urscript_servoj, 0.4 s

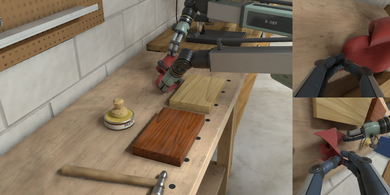R joints 64 92 141 42 -95 -115, 439 -590 134, 58 34 -74, 38 69 61, 0, tips 0 -7 145, 12 6 147, -12 4 147. L joints -49 82 263 28 -50 66, 520 -498 20, 10 -65 -75, -88 -41 24, 0, tips 0 3 143, 12 1 145, -12 3 144. Torso joints 664. Camera 969 613 615, -28 -84 -47, -94 34 -5
servoj([1.1109, 1.6115, 0.141, 0.7334, -1.6529, -2.0116]) # right
rq_move(255) # right
set_thumb([0.000, -0.007, 0.145]) # right
set_index([0.012, 0.006, 0.147]) # right
set_middle([-0.012, 0.004, 0.147]) # right
servoj([-0.8493, 1.4392, 0.263, 0.4885, -0.8672, 1.1587]) # left
rq_move(255) # left
set_thumb([0.000, 0.003, 0.143]) # left
set_index([0.012, 0.001, 0.145]) # left
set_middle([-0.012, 0.003, 0.144]) # left
set_torso([0.664])

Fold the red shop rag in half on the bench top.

servoj([1.1023, 1.6385, 0.120, 0.7253, -1.6169, -2.3180]) # right
set_thumb([0.000, 0.007, 0.139]) # right
set_index([0.012, -0.005, 0.142]) # right
set_middle([-0.012, -0.006, 0.142]) # right
servoj([-0.8494, 1.4373, 0.263, 0.4871, -0.8665, 1.1579]) # left
set_thumb([0.000, -0.017, 0.130]) # left
set_index([0.012, 0.019, 0.135]) # left
set_middle([-0.012, 0.018, 0.136]) # left
